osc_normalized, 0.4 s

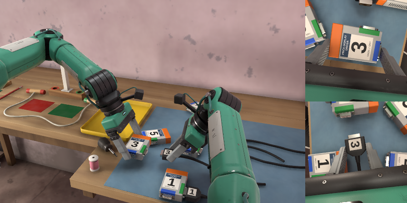R 572 80 58, -45 34 -82, 61 79 0, 39. L 479 163 54, 33 -30 -90, -66 -75 1, 96. Camera 270 -464 544, 35 81 -46, 92 -40 0

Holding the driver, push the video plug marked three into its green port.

[-0.104, 0.079, -0.113, -0.001, 0.001, 0.095, 0.49, -0.012, 0.006, -0.114, 0.005, -0.001, 0.193, -0.54]
